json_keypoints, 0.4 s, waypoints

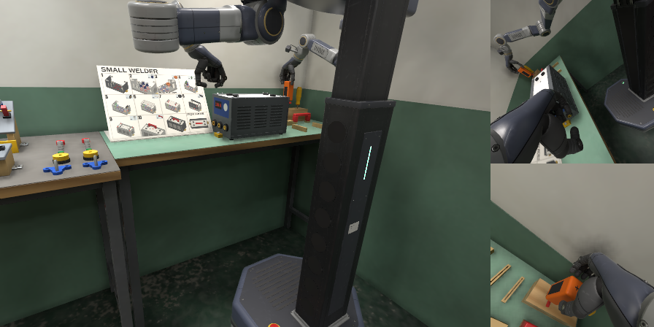R 618 -389 1040, -1 -5 -100, 100 0 0, 58, tips 15 10 125, 21 83 125, 4 83 126, -13 84 122, -27 85 109. L 282 257 1031, 0 0 -100, 0 100 0, 16, tips 17 -25 106, 17 -69 107, 7 -43 74, -10 -41 66, -21 -39 60. Base. Camera -569 678 1104, 78 -53 -34, -55 -84 5
{"right": {"points": [618.3, -383.3, 1159.9, 578.5, -388.7, 1040.2, 656.9, -388.9, 1039.8], "thumb": [15.2, 10.0, 124.5], "index": [21.3, 83.5, 125.5], "middle": [3.9, 83.3, 125.7], "ring": [-12.8, 84.0, 121.6], "little": [-27.2, 85.3, 109.1]}, "left": {"points": [282.4, 256.7, 1151.1, 282.4, 275.0, 1031.1, 282.4, 239.1, 1031.1], "thumb": [17.1, -25.1, 106.3], "index": [17.1, -68.8, 107.4], "middle": [6.5, -43.2, 73.8], "ring": [-9.9, -40.5, 65.7], "little": [-21.2, -38.7, 59.9]}, "base": [0.0, 0.0, 0.000]}

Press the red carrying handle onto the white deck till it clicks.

{"right": {"points": [587.4, -405.1, 1206.5, 552.5, -408.8, 1086.7, 621.3, -409.0, 1086.4], "thumb": [15.2, 17.5, 124.5], "index": [21.3, 76.0, 125.5], "middle": [3.9, 75.3, 125.7], "ring": [-12.8, 76.5, 121.6], "little": [-27.2, 78.4, 109.1]}, "left": {"points": [282.6, 256.9, 1151.1, 282.6, 275.2, 1031.1, 282.6, 239.1, 1031.0], "thumb": [17.0, -25.1, 106.3], "index": [16.9, -68.9, 107.3], "middle": [6.5, -43.5, 73.6], "ring": [-10.0, -40.7, 65.1], "little": [-20.9, -38.6, 59.8]}}
